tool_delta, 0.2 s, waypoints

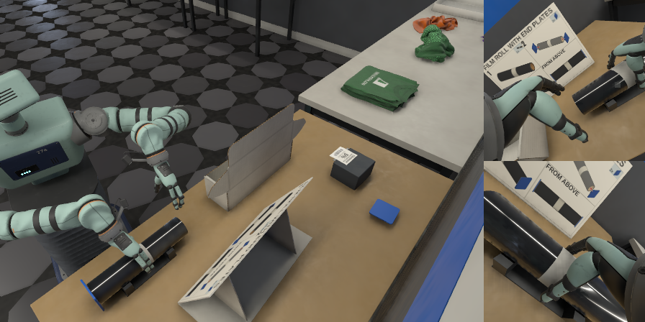R -309 850 480, 9 99 10, 74 0 -68, 81, tips 13 -10 103, 18 89 104, 4 90 105. L -240 756 627, -14 98 -14, -78 -2 63, 81, tips 12 9 103, 18 -89 104, 4 -89 105. Base. Camera 1705, -1 69 72, 100 1 0

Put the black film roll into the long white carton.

R500500503500500500500t500500500i500500500m500500500 L499501499500500500500t500500501i500501501m500500500 B500500500
